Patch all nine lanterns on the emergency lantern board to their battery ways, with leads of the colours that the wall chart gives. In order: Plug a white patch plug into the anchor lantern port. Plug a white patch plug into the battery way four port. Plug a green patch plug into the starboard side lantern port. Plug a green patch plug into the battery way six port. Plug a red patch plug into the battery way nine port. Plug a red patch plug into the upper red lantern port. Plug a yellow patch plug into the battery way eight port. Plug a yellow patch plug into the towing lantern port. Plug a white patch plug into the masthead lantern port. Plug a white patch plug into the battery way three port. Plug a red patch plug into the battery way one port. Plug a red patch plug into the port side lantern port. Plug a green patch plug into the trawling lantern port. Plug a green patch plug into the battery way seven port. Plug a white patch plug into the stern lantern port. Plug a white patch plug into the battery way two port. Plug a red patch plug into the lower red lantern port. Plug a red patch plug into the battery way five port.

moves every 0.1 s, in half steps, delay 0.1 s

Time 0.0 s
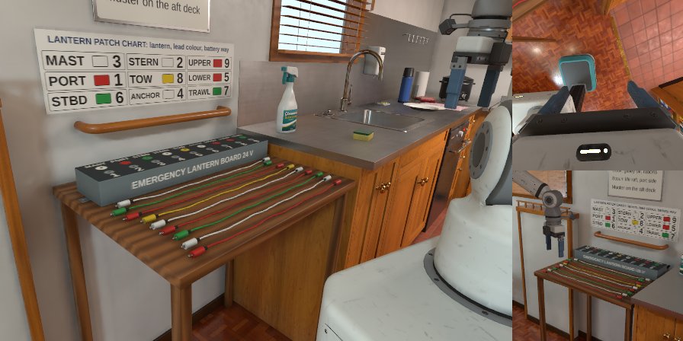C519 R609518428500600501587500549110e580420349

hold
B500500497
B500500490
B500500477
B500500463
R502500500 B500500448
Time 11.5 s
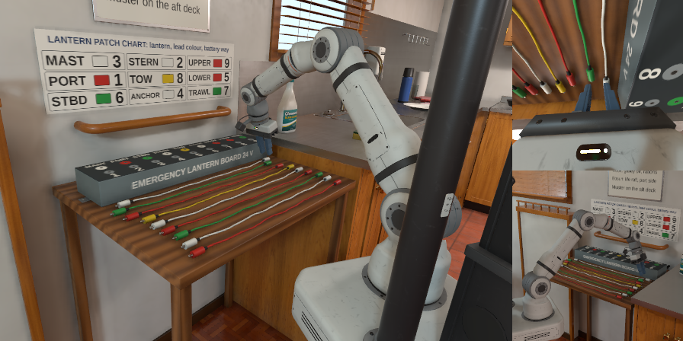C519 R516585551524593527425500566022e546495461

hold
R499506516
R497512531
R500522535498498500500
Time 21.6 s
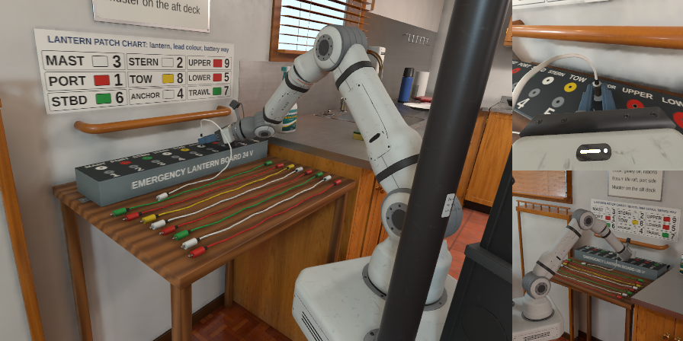C519 R458573538410535526528500596013e548494461

R500522500
R500526500
R500530500
R500526500
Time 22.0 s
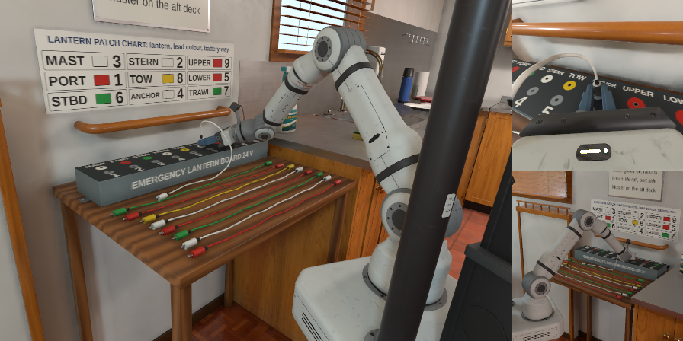C519 R458574538410534526528500596013e547494462

hold
hold
R500514500
R500504500497500494510
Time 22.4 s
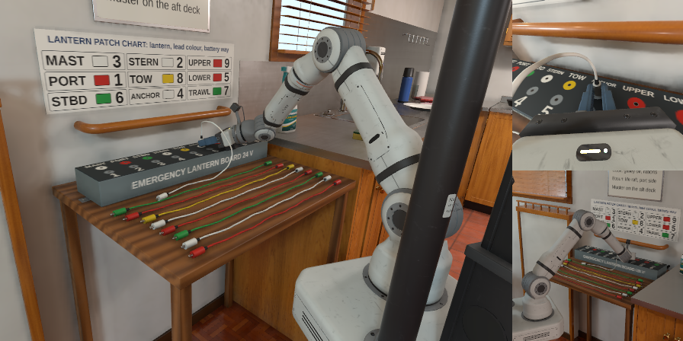C519 R458574538410533526528500596013e547494461

R500502500499500494509
hold
hold
R504494499
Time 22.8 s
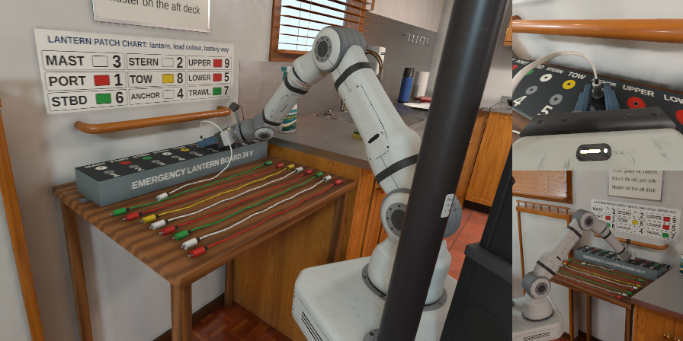C519 R458575538410536526528500596022e547494461

R515478495
R529458491496502501500
R538444488487510496500
R540442487478518489500
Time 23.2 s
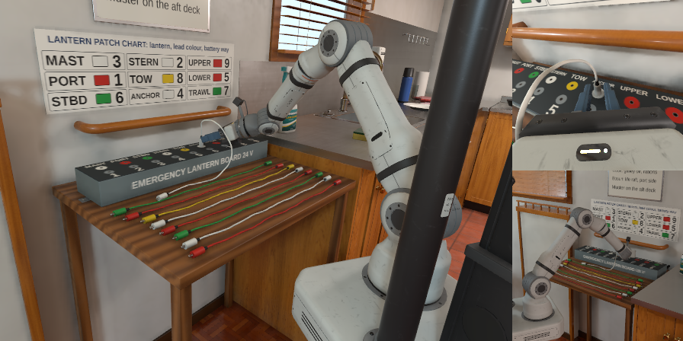C519 R462569537411536527529502596022e550491458

R540440487473522486500
R540442487473522486500
R538446488476522488500
R532450485476520488500
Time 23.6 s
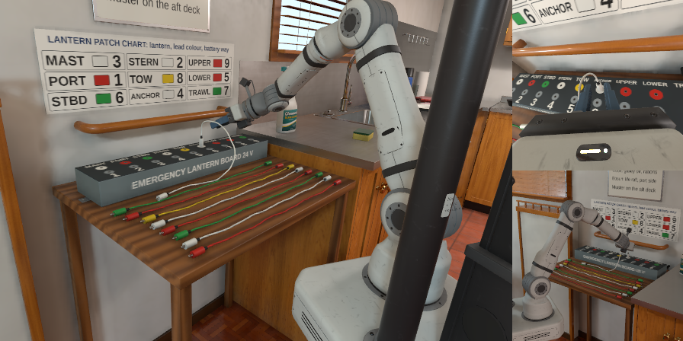C519 R471555533420551533546517587022e559479444

R525456480478518487500
R520458474478516489500
R508466464478516489500
R497474456478518489500
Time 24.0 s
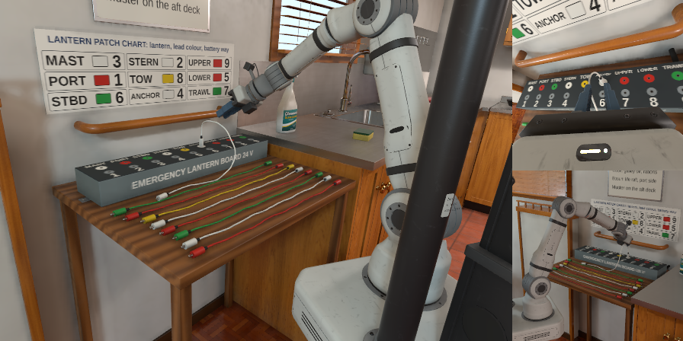C519 R476546528429562533558526577022e562474435

R486484452478518489500
R480492451478518489500
R475496449478518489500
R473498448478520489500
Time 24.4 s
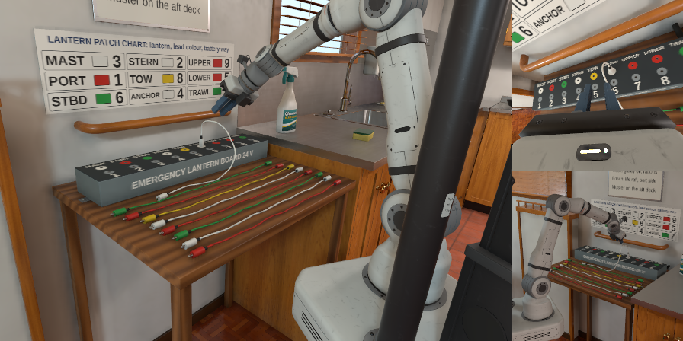C519 R471544518438572531569532564022e562473429

R470500442476522488500
R466500439473522486500
R463500435471524486500
R463500435469524487500
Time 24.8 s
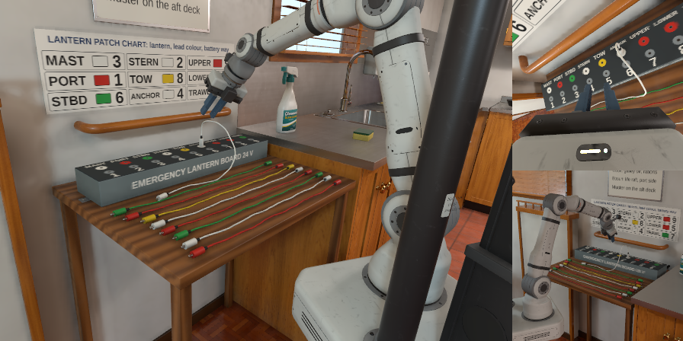C519 R465544507448581527580535549022e559472427

R463500433469524487500
R463502433471524486500
R463504433471524486500
R463506433469524487500
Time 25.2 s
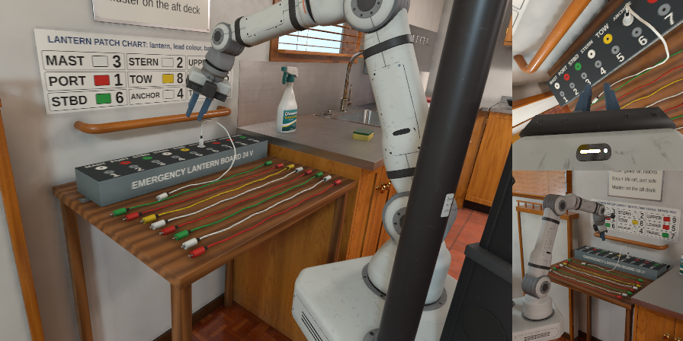C519 R457544491462591515591534523022e552475426

R463514435469524487500
R466524439471524486500
R473542450471524486500
R479558461469524487500
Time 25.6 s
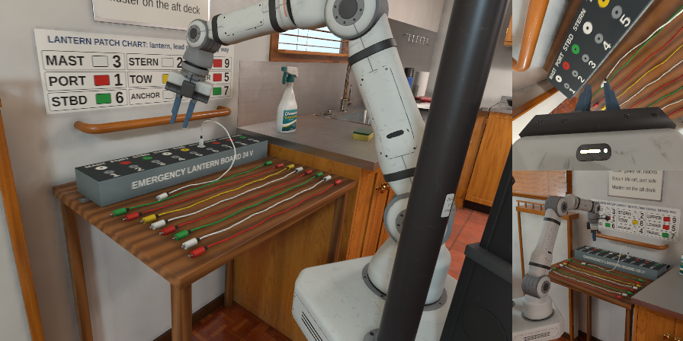C519 R450549478473596501596527499022e543479428

R486570476469524487500
R493574483471522486500
R496576490471522486500
R497576492469524487500
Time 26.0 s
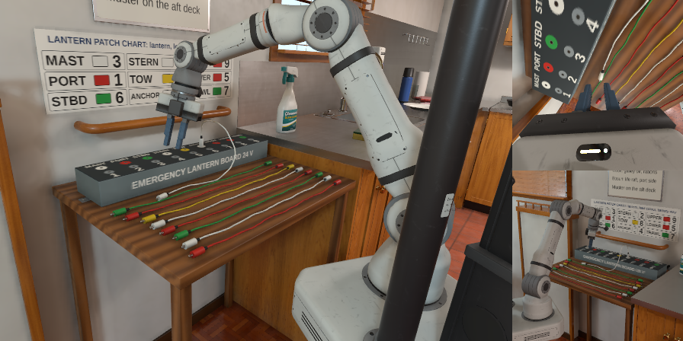C519 R447565474481597484596515478022e534485434

R497576492469524487500
R499572492474522488500
R499568494482516491500
R499562494489510496500
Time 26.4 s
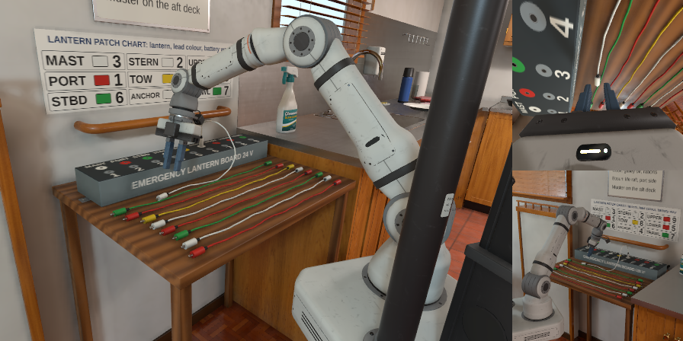C519 R447578473485594470593502463022e528492440

R499540496
hold
hold
hold
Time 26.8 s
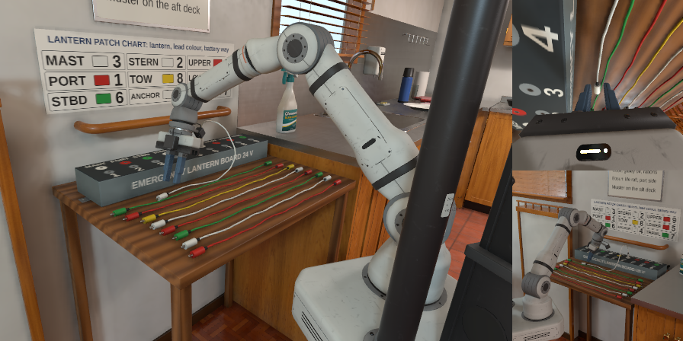C519 R447585472485593467592500460022e526495442

R494502487500506500500
R486506474500512500500
R483510468500514498500
R485516470500512498500
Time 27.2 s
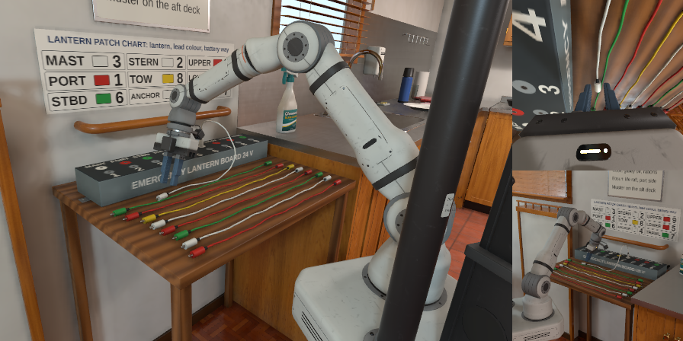C519 R444587468484593468589500454022e525494440

R488520478500508500500
R491520481
R494520489
R495516495
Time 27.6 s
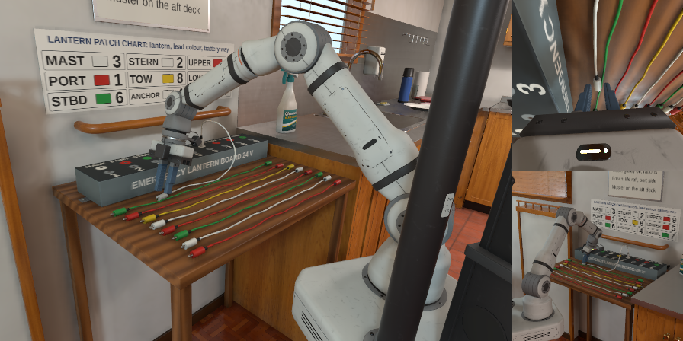C519 R442591464483593469587500451022e523495438

R492510501
R489504506
R487500508
R487498508
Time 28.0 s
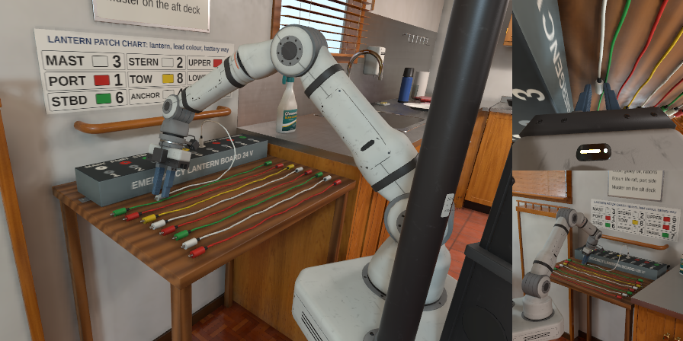C519 R440592465483593469587500451022e522497439

R489502506
R492504503
R498506502
R502508500
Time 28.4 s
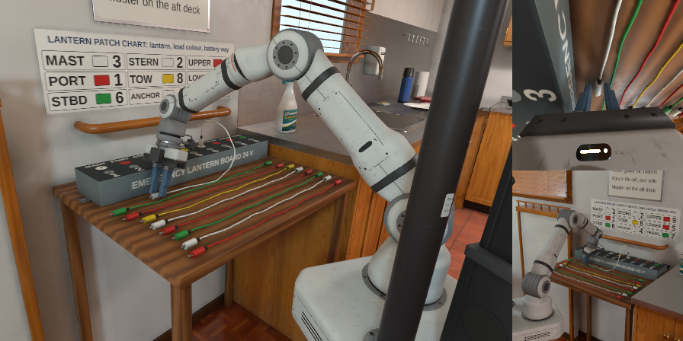C519 R438593466483593469587500451022e521498440

hold
R500502500
R500500500500500500484
hold
hold
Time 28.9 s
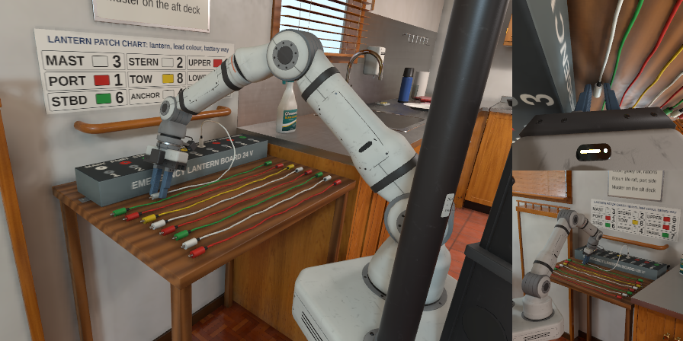C519 R439594466483593469587500451022e520498440

hold
hold
hold
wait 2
R500478500
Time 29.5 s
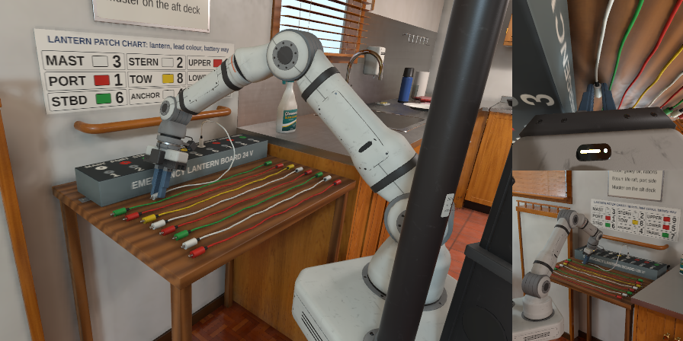C519 R439594466483593469587500451013e520498440

R503452504504500499500
R508426509514496500500
R512414514524490498500
R520406523532486497500
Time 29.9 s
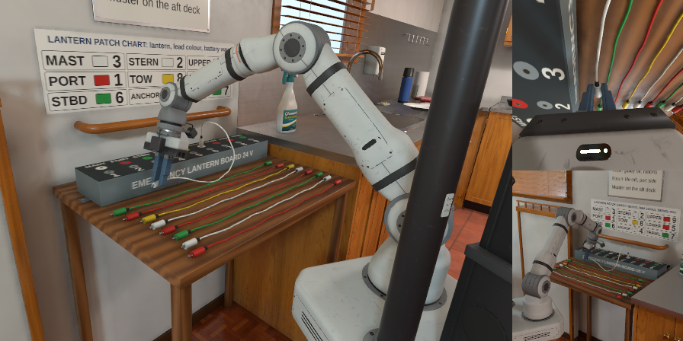C519 R440580468484596477589504454013e525493436

R528406532534486496500
R533410539536486496500
R538412544536484496500
R538414544536484496500
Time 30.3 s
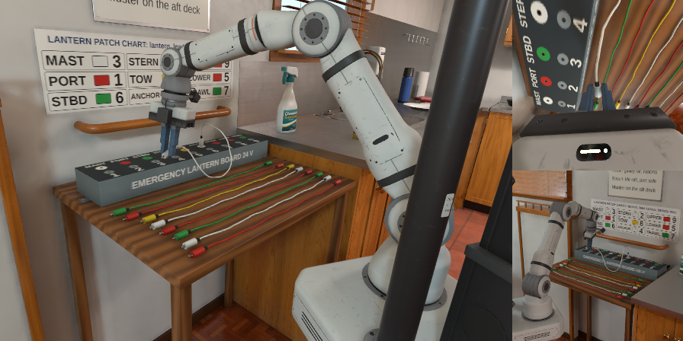C519 R446564474487599497593511464013e531486431

R540414546536486496500
R538414546536486496500
R538414546536486496500
R538414546536486496500
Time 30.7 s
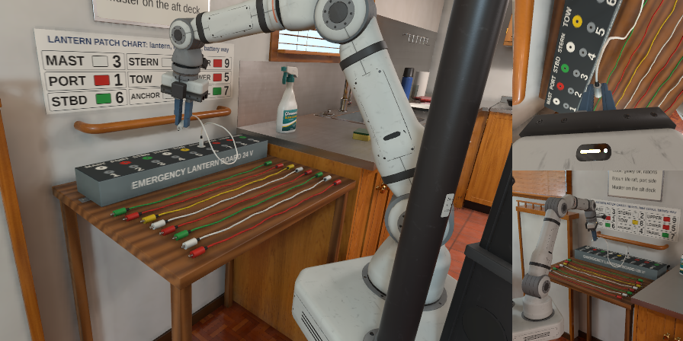C519 R455543485489596524597516480013e542478425

R538414546536486496500
R536414547536486496500
R528416548536486496500
R500426551538486496500
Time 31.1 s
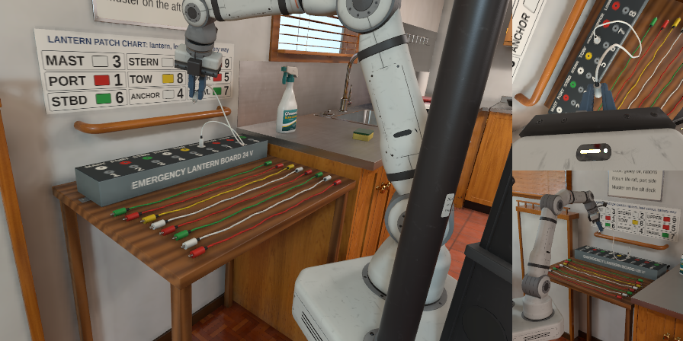C519 R462525495487587547598517495013e550474421

R468440552536484496500
R432468544536484498500
R410494535536486498500
R399510527538486498500
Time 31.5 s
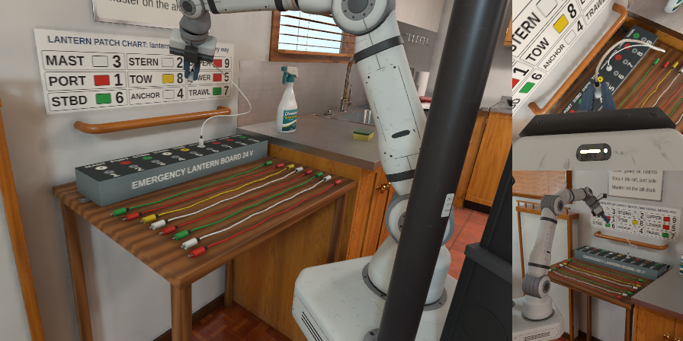C519 R453517504484575564599515508013e547475422

R401522524538484498500
R422544517536484498500
R451566508536484498500
R489578498534486498500
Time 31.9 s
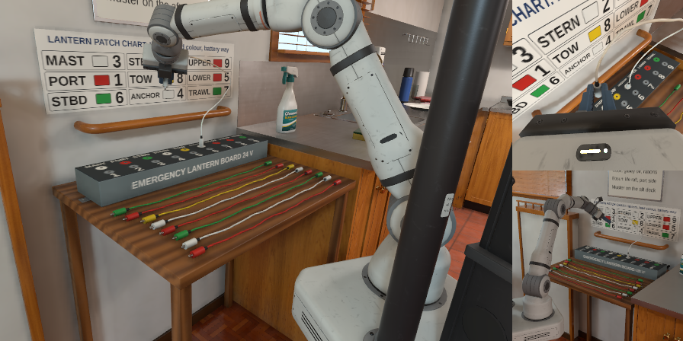C519 R435523508478557579597508521013e534482424

R521582491530486499500
R534582486526488498500
R535584488522490496500
R527590492
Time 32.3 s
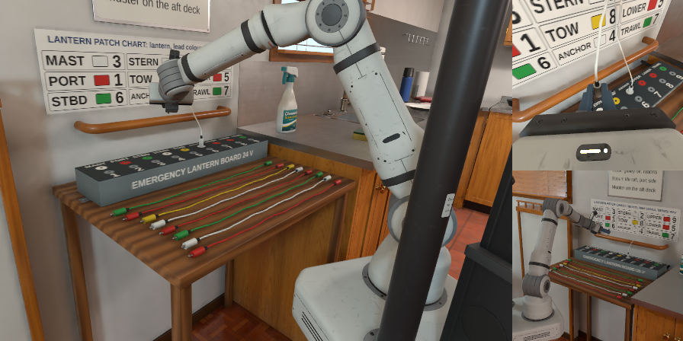C519 R439541506471539587595501531013e535481422

R521590494504498499500
R513580496
R506560499
R502532500
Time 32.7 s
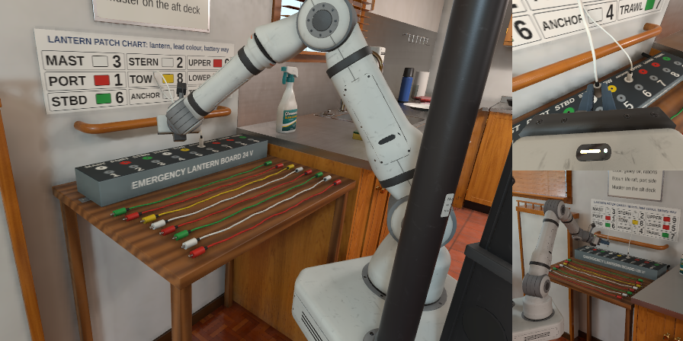C519 R443559505470536588594499533013e531484424

R502510500
hold
hold
hold
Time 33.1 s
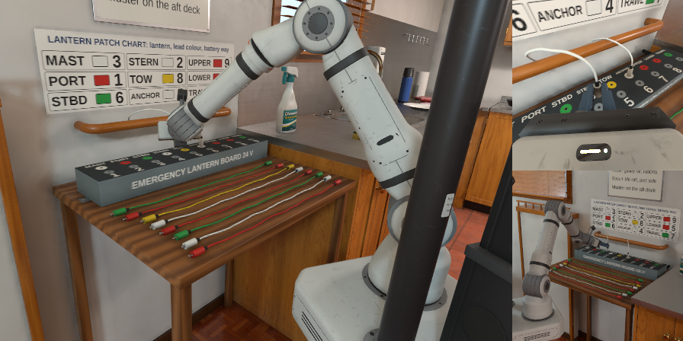C519 R443561505470536588595499533013e530484424

hold
hold
hold
hold
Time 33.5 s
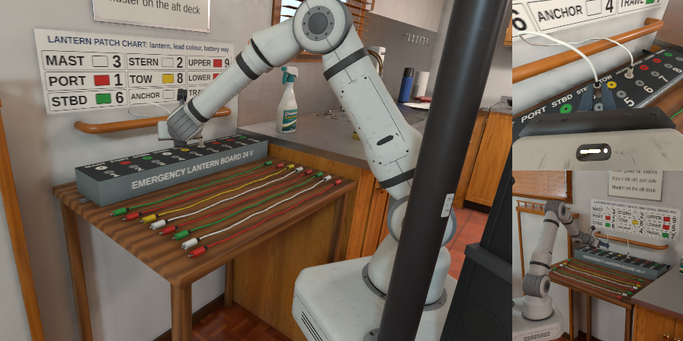C519 R443561505470536588595499533013e530484424

R500500500
hold
hold
hold
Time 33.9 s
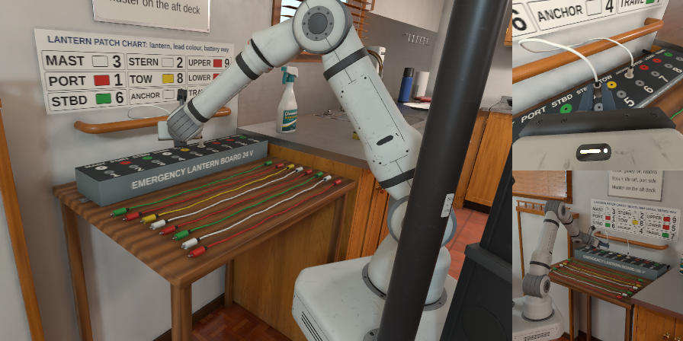C519 R443561505470536588595499533013e530484424

hold
hold
R500502500500500502500
R500506498
